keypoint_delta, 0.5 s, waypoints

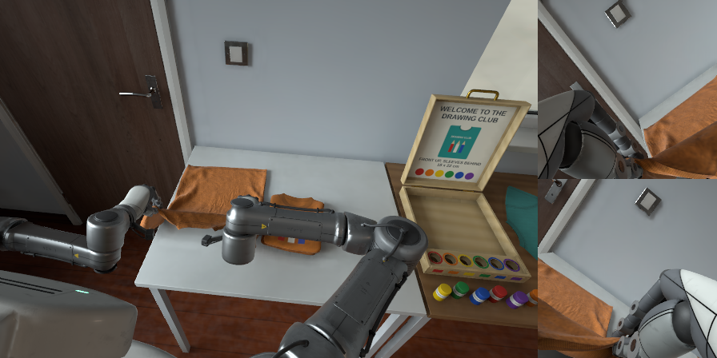R -45 711 571, 4 89 45, 8 -45 89, 0, tips 17 43 135, 25 54 136, 6 54 137, -11 51 131. L -320 710 597, 5 89 45, -9 45 -89, 0, tips 17 -42 135, 26 -53 135, 9 -53 136, -11 -52 132. Base. Camera 863, 3 70 72, 100 -4 0

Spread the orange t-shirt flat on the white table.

R504500470497509475498513476t504533484i494480491m500488493r500501500 L509498468498509474499509484t504465484i494519491m497511494r500500500 B500500500
